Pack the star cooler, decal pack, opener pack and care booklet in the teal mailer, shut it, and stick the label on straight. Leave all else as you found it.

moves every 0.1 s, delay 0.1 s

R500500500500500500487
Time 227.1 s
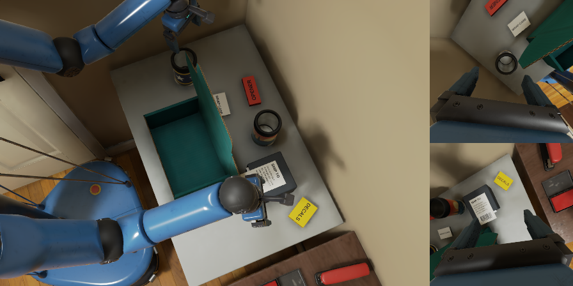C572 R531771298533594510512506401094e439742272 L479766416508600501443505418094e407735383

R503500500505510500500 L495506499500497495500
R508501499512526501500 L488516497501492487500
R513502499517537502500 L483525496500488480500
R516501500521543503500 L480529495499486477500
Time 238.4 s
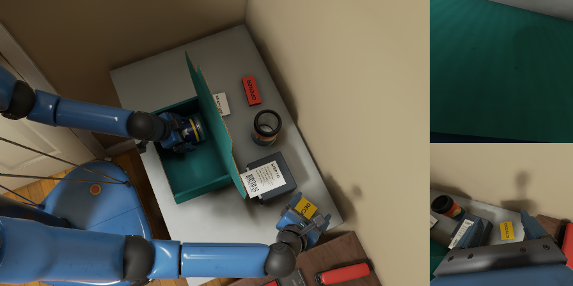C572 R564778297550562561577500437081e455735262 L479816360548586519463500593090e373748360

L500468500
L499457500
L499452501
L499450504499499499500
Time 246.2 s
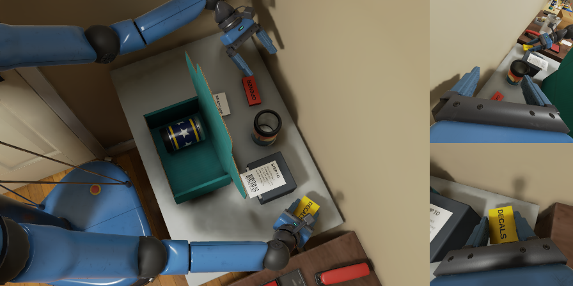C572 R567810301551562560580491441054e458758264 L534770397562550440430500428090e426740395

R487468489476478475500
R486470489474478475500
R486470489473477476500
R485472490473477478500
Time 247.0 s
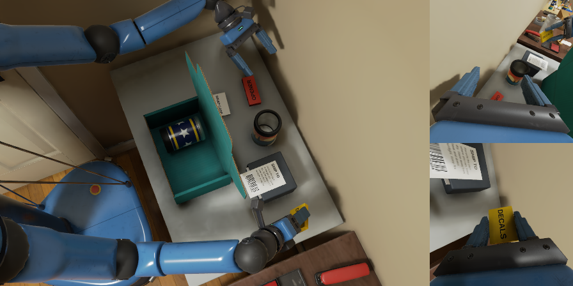C572 R554784291560565546557425533054e442767263 L534770397562550440430500428090e426740395

R479489494470476483500
R478492495470476484500
R477495495470476485500
R476498496469475486500
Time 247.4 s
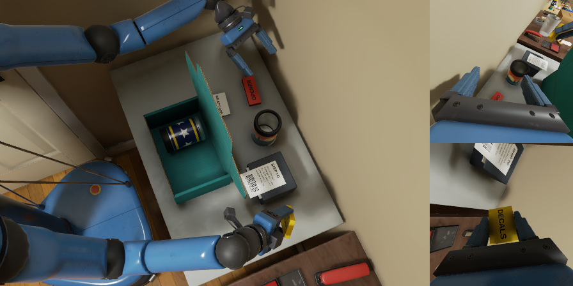C572 R545779289562569537517441579054e434770263 L534770397562550440430500428090e426740395

R476500497469475488500
R475502498469475489500
R473504498468474490500
R473505499468473492500
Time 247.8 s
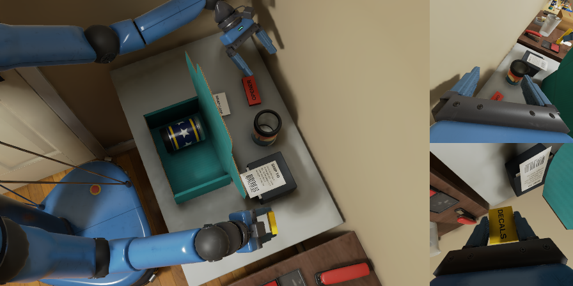C572 R534779287564572528475485596054e425773264 L534770397562550440430500428090e426740395

R473506501469473493500
R474506505469472493500
R475506507469472494500
R476505510469472495500
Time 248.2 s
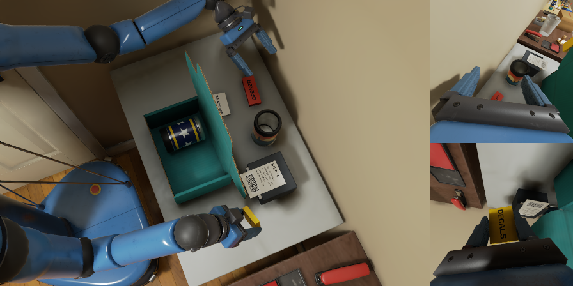C572 R522782288563576518440532573054e415774264 L534770397562550440430500428090e426740395

R476504514470471496500
R477504517470470497500
R478504520470470498500
R479504523471470499500
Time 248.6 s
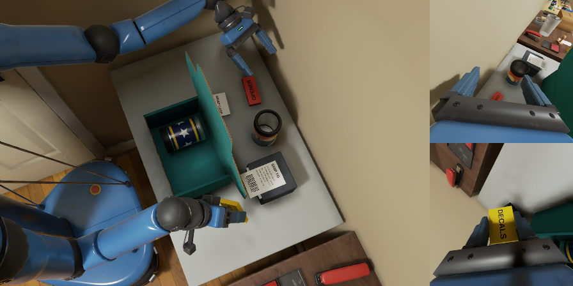C572 R512784294562578510422559519054e409775263 L534770397562550440430500428090e426740395

R480503527471470499500
R482503531471470499500
R483502534471469500500
R483501538472469501500
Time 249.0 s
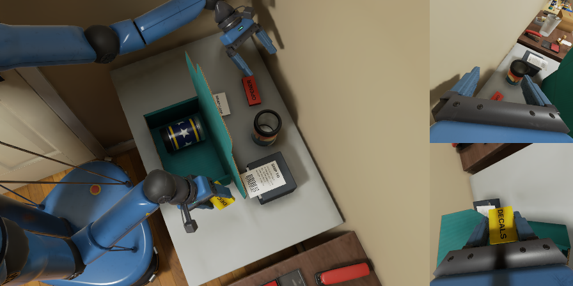C572 R503785305560580502428555457054e409775264 L534770397562550440430500428090e426740395

R484501541472469502500
R485501541472469503500
R486501540473470503500
R488501532479476503500
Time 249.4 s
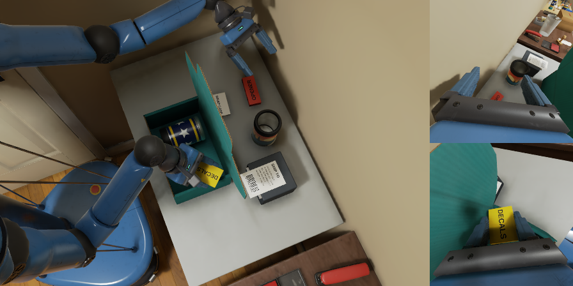C572 R496786323559580495460524412054e414774272 L534770397562550440430500428090e426740395

R491500523485483502500
R495500512493491501500
hold
hold
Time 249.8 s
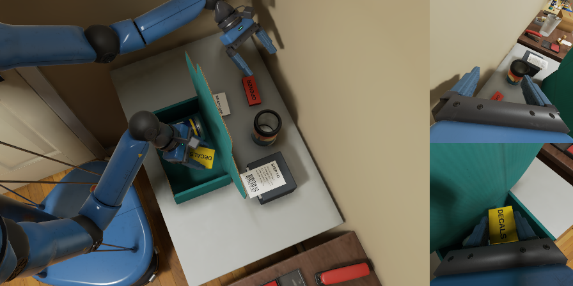C572 R492786333559580491485500401054e417773278 L534770397562550440430500428090e426740395

hold
hold
hold
L499499500
L499498500
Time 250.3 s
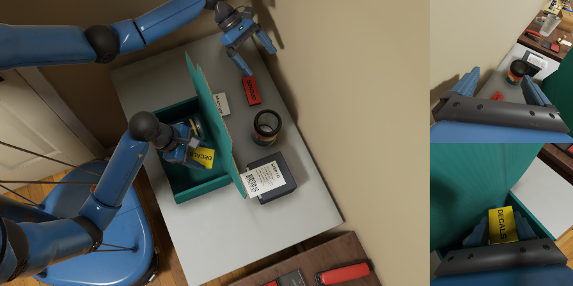C572 R492786333559581491485500401054e417773278 L534770397562550440430500428090e426740395

hold
hold
hold
R500513500
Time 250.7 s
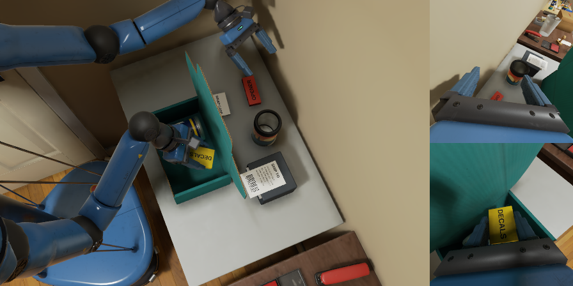C572 R492786333559581491485500401054e417773278 L533770397562550440430500428090e426740395

R500528500
R500536500
R500539500
R500539500
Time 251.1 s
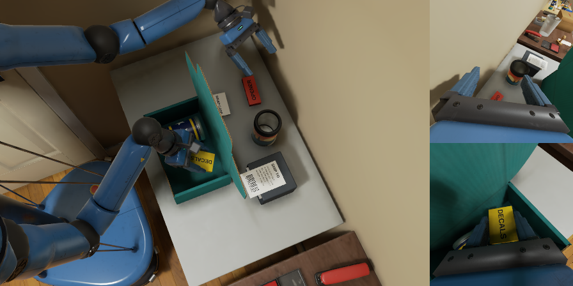C572 R492799333559581491485500401054e415773275 L533770397562550440430500428090e426740395

R499536500
R499528500
R500521500
R500517500
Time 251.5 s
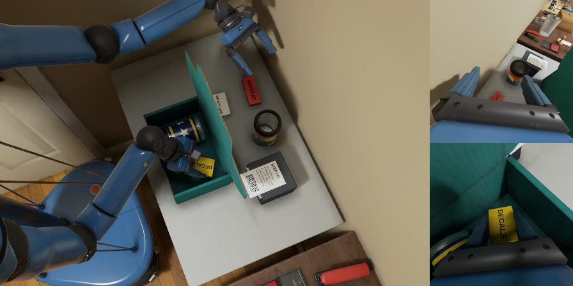C572 R492813333559581491485500401054e413774273 L533770397562550440430500428090e426740395

R499515499500500500513
R499508499
R500502500
hold
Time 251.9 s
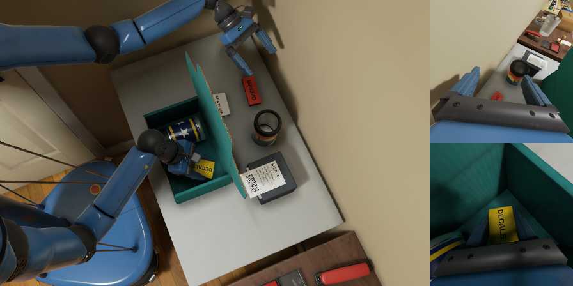C572 R492818333559581491485500401054e413774272 L533770397562550440430500428090e426740395

hold
hold
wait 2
R499485500
R500468500
